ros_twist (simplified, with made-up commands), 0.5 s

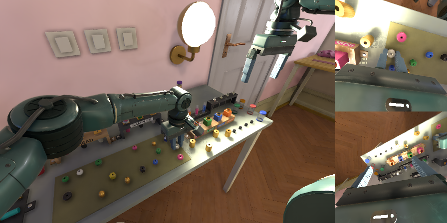R 439 -445 1031, 0 0 -100, 0 100 0, 110. L 448 -167 781, 0 -1 -100, -23 97 -1, 21. Base. Camera 113 -26 1208, 77 -24 -59, -30 -96 0

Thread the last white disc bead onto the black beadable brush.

right_twist: {linear: {x: 0.000, y: 0.000, z: 0.000}, angular: {x: 0.00, y: 0.00, z: 0.00}}
right_gripper: {position: 0.110}
left_twist: {linear: {x: 0.041, y: 0.136, z: 0.121}, angular: {x: 0.00, y: 0.00, z: 0.00}}
left_gripper: {position: 0.000}
cmd_vel: {linear: {x: 0.000, y: 0.000}, angular: {z: 0.000}}
